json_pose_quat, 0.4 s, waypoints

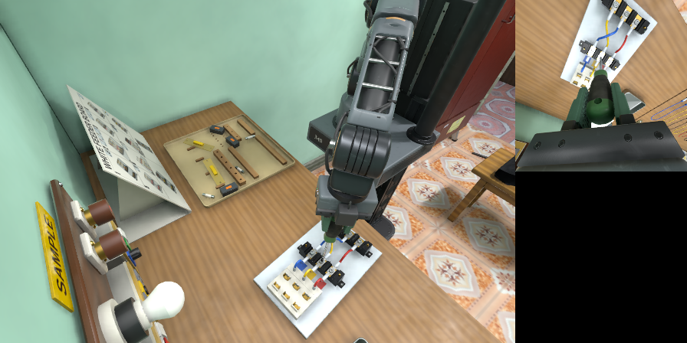R 482 277 1011, -1 -1 -100, -74 68 0, 31. Base. Camera 796 447 1484, -41 -56 -72, -81 58 0
{"arm": {"position": [0.482, 0.277, 1.011], "rotation": [0.007, 0.402, -0.916, 0.001], "gripper": 0.031}, "base": [0.000, 0.000, 0.000]}

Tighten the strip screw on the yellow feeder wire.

{"arm": {"position": [0.482, 0.278, 1.018], "rotation": [0.007, 0.636, -0.772, 0.003], "gripper": 0.022}}
